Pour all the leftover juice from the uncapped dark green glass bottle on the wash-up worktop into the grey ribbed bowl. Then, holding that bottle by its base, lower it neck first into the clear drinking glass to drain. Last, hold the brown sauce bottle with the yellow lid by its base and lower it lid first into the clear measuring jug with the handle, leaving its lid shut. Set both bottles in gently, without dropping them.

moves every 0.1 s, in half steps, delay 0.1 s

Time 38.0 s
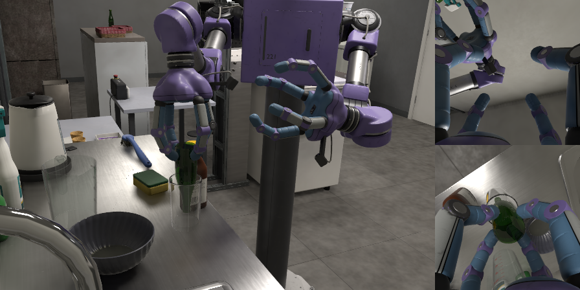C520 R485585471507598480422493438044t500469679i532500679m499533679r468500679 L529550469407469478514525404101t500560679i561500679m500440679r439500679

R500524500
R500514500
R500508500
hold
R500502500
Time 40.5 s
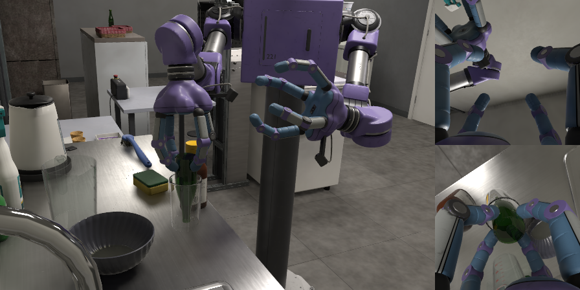C520 R485589471507598479422493438044t500469679i532500679m499533679r468500679 L529550469407469478514525404101t500560679i561500679m500440679r439500679

R500500500t500507497i490500496m501491496r510500496
Rt500501500i499500500m500499500r501500500
Rt500498500i502500500m500502500r498500500
R500500500t500496500i504500500m500504500r496500500
Rt500490499i508500499m500509499r491500499
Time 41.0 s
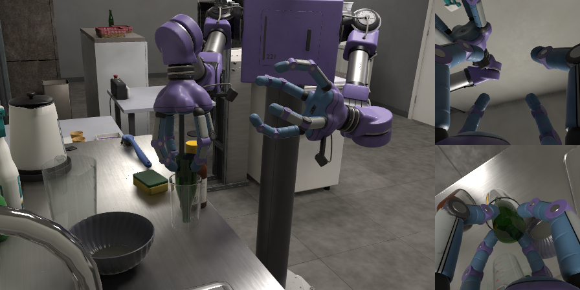C520 R485589471507598479422493438049t500467679i535500680m499535679r466500679 L529550469407469478514525404101t500560679i561500679m500440679r439500679

Rt500478499i521500499m500521499r478500499
R500494500t500474500i525500500m500525500r474500500
R500486500t500481500m501519500r480500500
R500474500i510500500r490500500
R501460502
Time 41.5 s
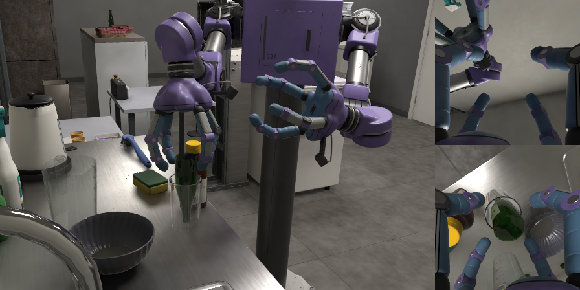C520 R485586471507598479422493438101t500439679i560500679m500560679r440500679 L529550469407469478514525404101t500560679i561500679m500440679r439500679

R499446506498494501500m500501500
R498438511495488504500
R497446520490472507500
R499456528484456509500
R499476536480440513500
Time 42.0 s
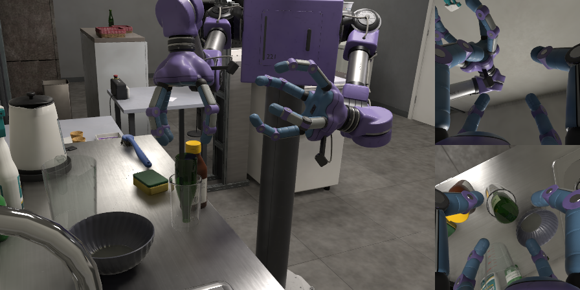C520 R484572475507596473436484425102t500439679i561500679m500561679r439500679 L529550469407469478514525404101t500560679i561500679m500440679r439500679

R497490540475428517500
R497502542473422518500
R497504542473422518500
R497506542472420516500
R499508541471420517500
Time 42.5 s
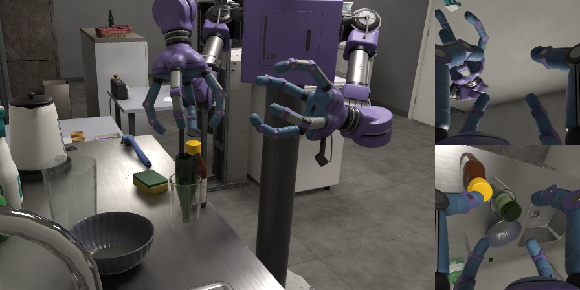C520 R484571485517589457501456410102t500439679i561500679m500561679r439500679 L529550469407469478514525404101t500560679i561500679m500440679r439500679

R496512541471420517500
R497512540473422518500
R497512535476428515500 L500500500
R497510530478438511500
R499508521485456506500
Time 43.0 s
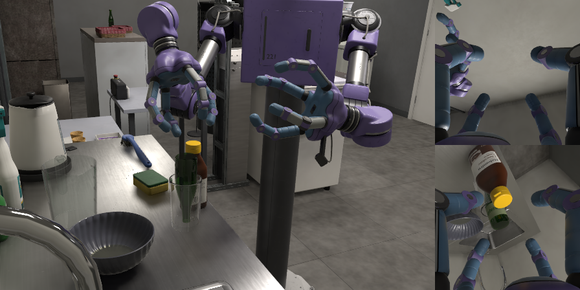C520 R484573495534581453560442445102t500439679i561500679m500561679r439500679 L529550469407469478514525404101t500560679i561500679m500440679r439500679

R498506514491474504500
R500502507497486502500
hold
R499500498500500500500
hold
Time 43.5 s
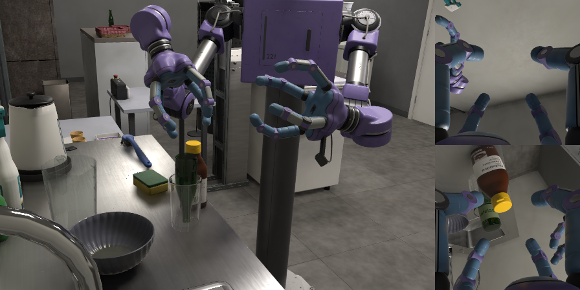C520 R484574497539580454568442456102t500439679i561500679m500561679r439500679 L529550469407469478514525404101t500560679i561500679m500440679r439500679

R500500500
R503512498504502502500t500512500i488500500m500488500r512500500
R507534492510504510500
R510554487515504514500t500512500i488500500m500488500r512500500
R512562486515504514500t500512500i487500500m500488500r512500500
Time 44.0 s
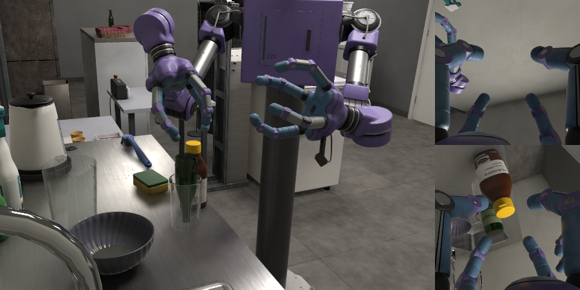C520 R485580496533585458570448451080t500450679i550500679m500550679r450500679 L529550469407469478514525404101t500560679i561500679m500440679r439500679

R510556487510502510500t500512500i488500500m500488500r512500500
R507544490505502506500t500512500i487500500m500488500r512500500
R505528494502502503500t500512500i487500500m500488500r512500500
R503514498t500512500i487500500m500488500r512500500
R500506500t500512500i487500500m500488500r513500500
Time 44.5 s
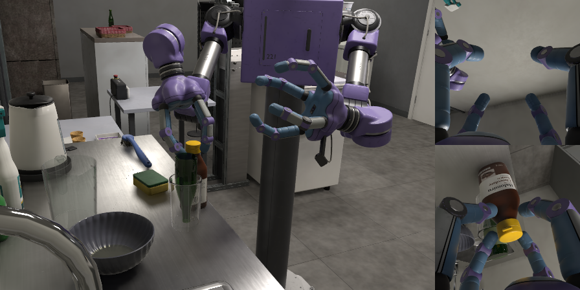C520 R487591493528588463572455447045t500469679i532500680m500533679r467500679 L529550469407469478514525404101t500560679i561500679m500440679r439500679

Rt500501500i486500500m500487500r513500500
Rt500497499i487500499m500500499r513500499
Rt500505498i495500497m500492496r504500497
Rt500512496i489500492m500485492r512501492
Rt500516494i482500488m500478489r519501488 L500500500
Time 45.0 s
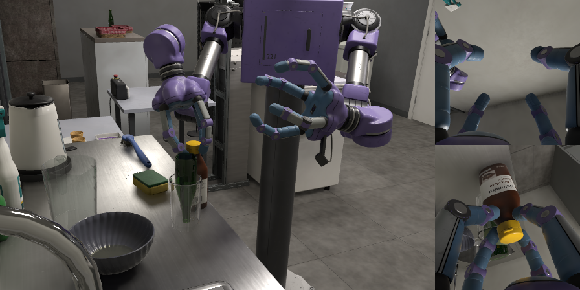C520 R487591494528588463572455447039t500473679i525500680m500531680r473499680 L529550469407469478514525404101t500560679i561500679m500440679r439500679

Rt500513494i483500490m500479490r517500490
Rm500478489r518500490
Rt500513493i482499490r518501490
Rt500514493m500478489 L501502502t500506500i506500500m500494500r494500500
R502496503 L505508506502500496500t500514500i513500500m500487500r487500500
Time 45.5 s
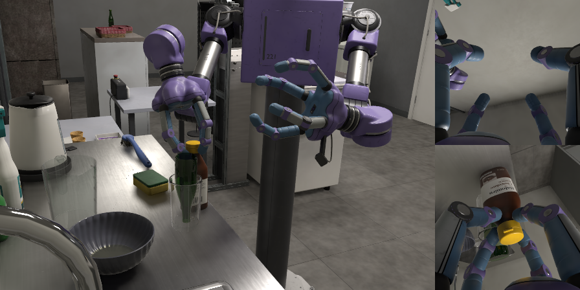C520 R487591494528589463572455447036t500474678i524500679m500530679r474499679 L529550470407469478514525404102t500561679i561500679m500439679r439500679

R504488512 L511518514504502489500t500513500
R511476522 L520534530508504481500t500508500
R519466528498504497500 L530550543512506473500
R541462527497508490500i482502490m498481491 L536566553515508464500
R564462524497514482500 L540574560517510457500
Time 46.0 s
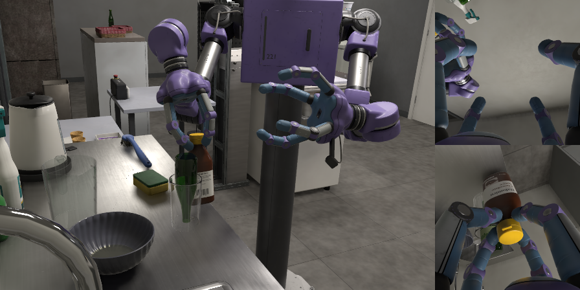C520 R491585499530587461569452445034t500475678i524499679m501528678r475499678 L534561478403490479517530406127t500574679i573500679m500427679r427500679

R592466515496520475500 L544576562519510455500
R609472508494526469500 L543576560519510455500
R607478502495526466500 L538570554517510460500
R594480501495522471500 L532558549515510466500
R567484502497516480500 L522542536511508474500
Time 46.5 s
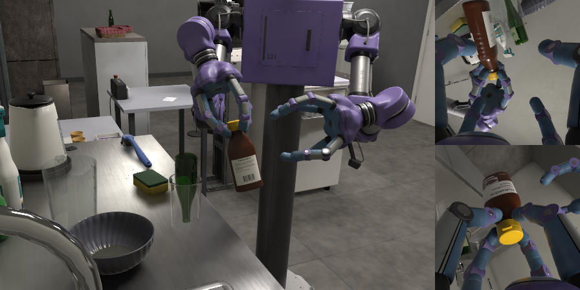C520 R517578501541576450541436436034t500475678i523499678m500528678r475499678 L545581494405528487523538411127t500574679i574500679m500427679r427500679

R544490502498510487500 L514526522507506482500
R518496501497504492500i483502491r517503492 L504512509
hold
R500498500 L500500500
hold
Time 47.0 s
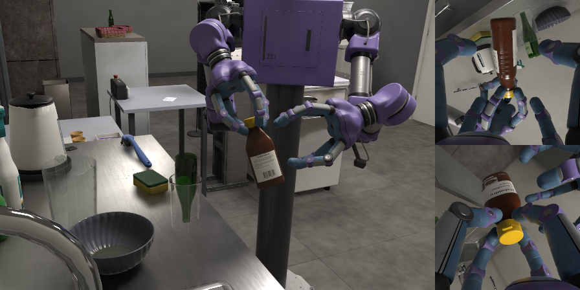C520 R523577501543573447535432435034t500475678i523499679m500529678r475499679 L547585497407536491524539411127t500574679i574500679m500427679r427500679

hold
Rt500514493i483503491m498480491 L479512499504500502500t500488500i488500500m500512500r512500500
L458522497508500507500
L442528496508500507500t500488500i488500500m500512500r512500500
L442526496506500505500t500488500i488500500m500512500r512500500
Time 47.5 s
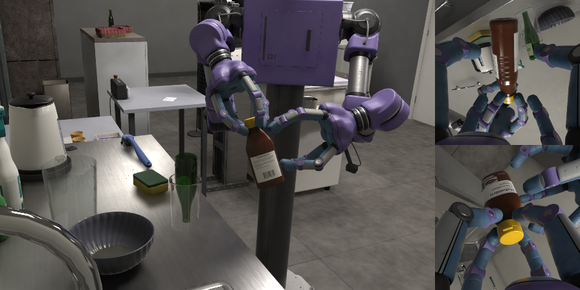C520 R523577501543573447535432435034t500476678i523500679m500529679r475500679 L539589496406533492522543413105t500562679i563500679m500438679r437500679

L453520498t500488500i488500500m500512500r512500500
L468514497501500502500t500488500i488500500m500512500r512500500
Rm498478489 L482506499t500488500i488500500m500513500r512500500
Lt500488500i488500500m500513500r512500500
L498500501t500488500i488500500m500513500r512500500
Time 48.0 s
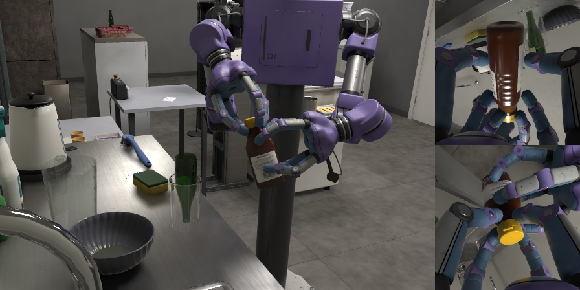C520 R523577501543573447535432435034t500476678i523500678m500529679r475500679 L531592496405531493521545413069t500544679i546500679m500455679r454500679

Lt500494500i495500500m500513500r512500500
Lt500497498i495500498m500504498r503500499
Lt500492496i488501495m500511495r509500496
Lt500486494i480501492m499518491r515499492
Ri484503492m498479490r517503492 Lt500485494i479502492m499520491r518498492
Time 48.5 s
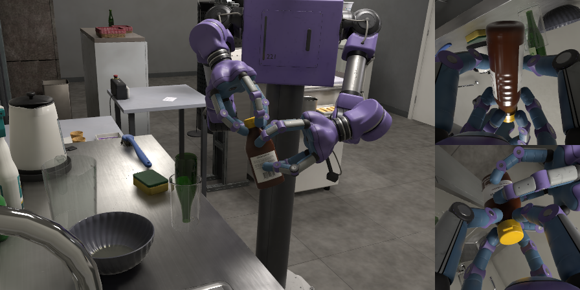C520 R523577501543573447535432435034t500476678i523500678m500529679r474500679 L531592496405531493521545413062t500541679i542498679m501460679r459501679

Li481503493
Rt500507496i492502496m499489495r508502496 L500500500i482505493m498519492
Rt500499500i500499500m500499500r500499500 Li483506493
Rt500498500i502500500m500502500r498500500 Lr516496494
R500498503t500496500i504500500m500504500r496500500
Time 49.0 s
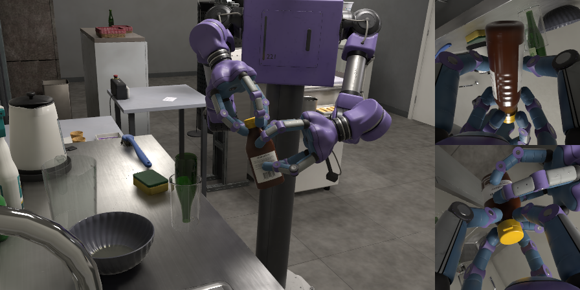C520 R523577501543573447535432435037t500474678i525500679m500531680r473499679 L531592496405532493521545413060t500540679i541497678m501461678r461502678

R498494504t500490500i512501499m500510499r489501499 Li482507493m496518493
R495490504t500476500i527500498m500522499r475501498
R489482506t500470500i535500499m500530499r468501499
R486468511t500469500i533500500m500529500r468500500 L499496498503500500500
R478454514500500503500t500480501m500519500r480500501 L495490496513498500500i482508493m494518493r515494494
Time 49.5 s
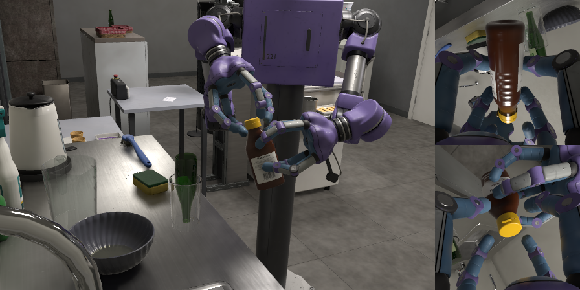C520 R521572502543573446534432435096t500443678i558500678m500559679r442500678 L531592495405532493521546414060t500540679i542498678m502461678r461502678

R471446512496500505500m500509500 L487484492528496501500
R467442503494498505500i503500500 L476476485546492501500
R462444493490498507500t500499500 L467466480564488502500
R459446489489498508500 L461460475578486501500
R458444487486498508500 L458458474586484500500i482509493m493518493r515493494
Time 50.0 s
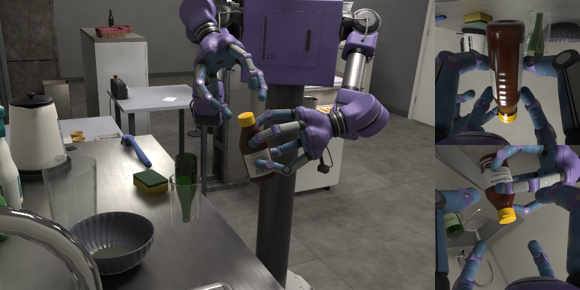C520 R512558502539571442539430440115t500432679i568500678m500567679r433500679 L524586491405532501526581447060t500541679i542499678m502461678r461502678

R456446485484498509500 L455456474588484501500
R459450486484498509500 L455456474590484502500
R463454488484498509500 L457456473590484502500
R465462494486498511500 L457458473590482502500i482510493m492517493
R470470500486498511500 L457458473588482501500
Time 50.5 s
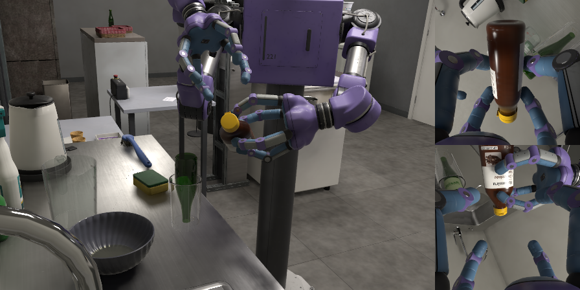C520 R501545499534566434547427451116t500432679i568500678m500567679r433500679 L512574485404524511527592528060t500541679i542499678m502461678r461502678

R475480504484498509500 L458458474590484499500
R476484505486498508500 L456458475590484502500
R478486507486498508500 L455458474590482502500
R480486507486498508500 L459462476584482502500i482511493m491517493r515492494
R482488506487498510500 L463464478576484500500
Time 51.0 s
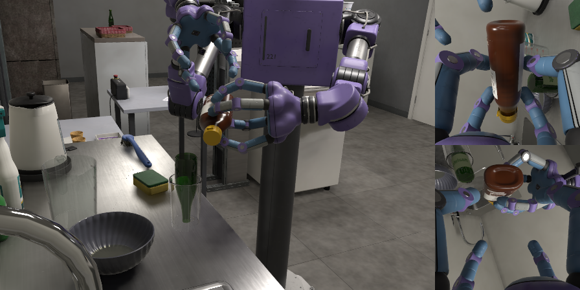C520 R495540500530560426554425461116t500432679i568500678m500567679r433500679 L500563478402513513517542589060t500541679i542499678m501461678r461502678

R485490504490498507500 L471474482558488501500
R490494503492498503500 L480480487538492501500
R494498502 L490490493521494501500
L496494498508498501500r516491494
R500498500
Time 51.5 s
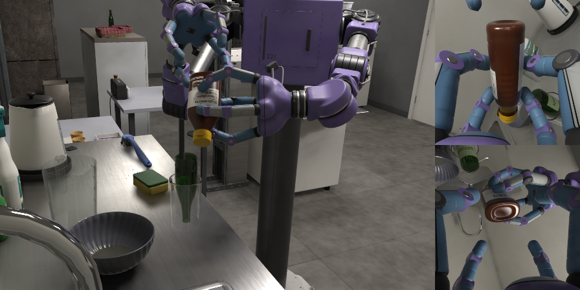C520 R493538500529557423557425466116t500432679i568500678m500567679r433500679 L496559475401508510511510599060t500541679i542499678m501461678r461502678

hold
L500500500
hold
Lm490517493r516490494
R499502498t500506500i494500501m500494500r506500500
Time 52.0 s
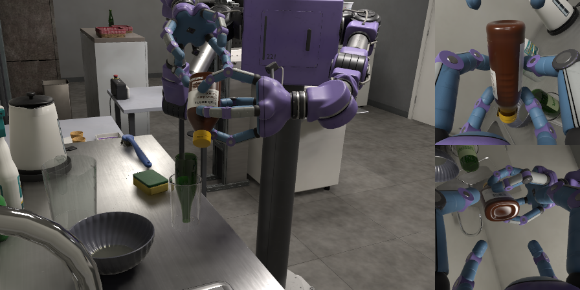C520 R493538500529557423557425466116t500432679i568500678m500567679r433500679 L496559475401508510511510599060t500541679i542499678m501461678r460502678

R502514486t500512500i488500501m500488500r512500500
R504528469500502497500t500512500m500488500r512500500
R506536458t500512500i488500500m500488500r512500500
R506534458t500513500i487500500m500488500r513500500 Lt501486494m490517493r516489493
R503528468t500513500i487500500m500488500r513500500
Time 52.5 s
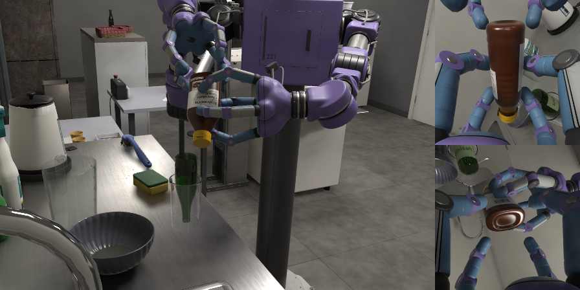C520 R493545492529557423556425465084t500449679i552500679m500552679r448500679 L496559475401508510511510599060t500541679i541499678m501461678r460501678

R503520478499502498500t500513500i487500500m500488500r513500500
R502512486t500513500i487500500m500488500r513500500
R501506494t500513500i487500500m500488500r513500500
Rt500504500i487500500m500488500r513500500
Rt500504498i495500498m500495498r506499498
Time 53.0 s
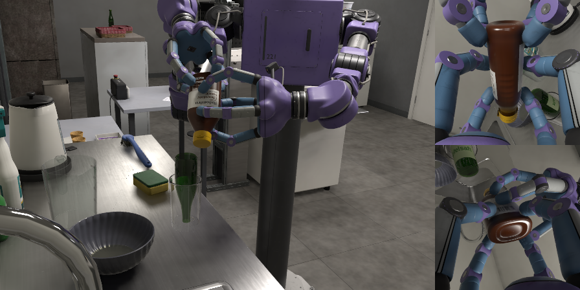C520 R494548489529557423555424465057t500463681i537500681m500540681r462501681 L496559475401508510511510599060t500540678i541498678m500461678r460501678

R502500499t500509495i489500494m500487494r513499493
Rt500515493i482501490m500481490r520499489
Rt500516493i481501490m500480490r521499489
hold
Rt500514494i482501492r521498491
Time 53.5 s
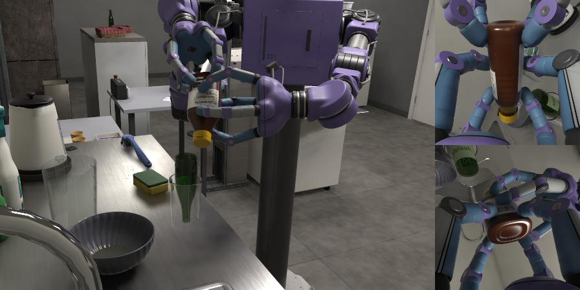C520 R494548489529557423555424465055t500464679i536499678m499539678r462501679 L496559475401508510511510599060t500541678i541498678m500461678r460501678

L500500500t500493498i491504497m496509497r508496497
Lt500499500i499500500m500501500r500500501
L503500500t500502500i502500500m500498500r498500500
Ri483502493m501481492 Lt500504500i504501500m500496500r496499500
R496498498 L504498499t500511500i511502500m499488500r489498500
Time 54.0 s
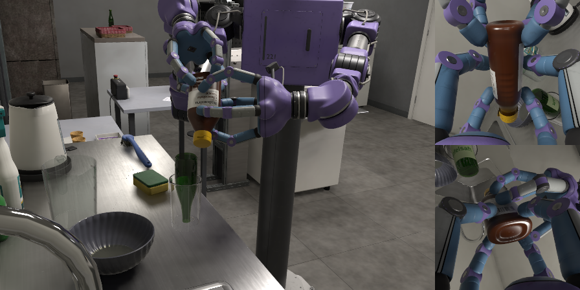C520 R494548489529557423555424465055t500464679i536499678m499539678r462501679 L496559475401508510511510599065t500543679i544497679m501459679r458502678

R488498497 L512498499t500518500i518503500m499481500r481498500
R476496495 L525500496t500514500i513502500m499485500r483498500
R466494491500502500500 L539500495t500506500i506501500m499492500r492499500
R450494487503506498500 L549496495
R436492486507514492500i483503493r521497491 L552498496t500498500
